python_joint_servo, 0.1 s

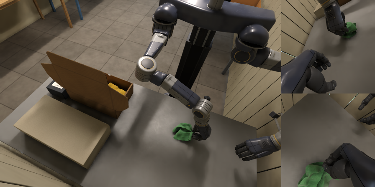R joints -8 83 -100 66 92 -61 -12, 425 141 845, -3 -33 -94, 7 94 -33, 0, tips 14 45 123, 21 50 125, 2 49 126, -13 47 122, -27 49 109. L joints 81 88 -100 85 123 -61 -66, 452 364 902, 0 0 -100, -53 85 0, 40, tips 15 -19 124, 21 -74 126, 4 -74 126, -12 -75 122, -27 -77 109. Torso joints 549. Base. Camera 858 -24 1642, -55 -21 -81, -40 92 4
right.servo_j([-0.137, 1.456, -1.742, 1.158, 1.598, -1.067, -0.211])
right.gripper.move(0.000)
right.move_thumb(0.014, 0.045, 0.123)
right.move_index(0.021, 0.050, 0.125)
right.move_middle(0.002, 0.049, 0.126)
right.move_ring(-0.013, 0.047, 0.122)
right.move_little(-0.027, 0.049, 0.109)
left.servo_j([1.408, 1.535, -1.742, 1.475, 2.146, -1.065, -1.151])
left.gripper.move(0.040)
left.move_thumb(0.015, -0.019, 0.124)
left.move_index(0.021, -0.074, 0.126)
left.move_middle(0.004, -0.074, 0.126)
left.move_ring(-0.012, -0.075, 0.122)
left.move_little(-0.027, -0.077, 0.109)
torso.move(0.549)
base.move(0.000, 0.000, 0.000)

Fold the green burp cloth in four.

right.servo_j([-0.211, 1.434, -1.741, 1.079, 1.596, -1.081, -0.228])
right.move_thumb(0.020, 0.078, 0.105)
right.move_index(0.018, 0.029, 0.115)
right.move_middle(0.005, 0.037, 0.119)
right.move_little(-0.028, 0.049, 0.109)
